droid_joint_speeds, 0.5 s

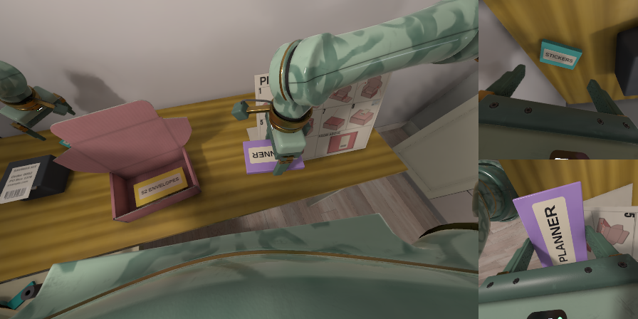R joints 110 37 -99 135 124 -99 39, 336 -122 961, 0 0 -100, 100 -4 0, 88. L joints 94 55 -101 58 97 -78 -88, 601 563 877, 19 32 -93, -87 49 0, 110. Torso joints 287. Base. Head -8 62. Camera 151 -9 1303, 47 -7 -88, -14 -99 0

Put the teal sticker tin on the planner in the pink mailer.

[0.00, 0.00, 0.00, 0.00, 0.00, 0.00, 0.00, 0.27, -0.29, -0.21, 0.08, -0.48, -0.02, 0.33, -0.40, 0.00, 0.000, 0.000, 0.000, 0.000, 0.00, 0.00]
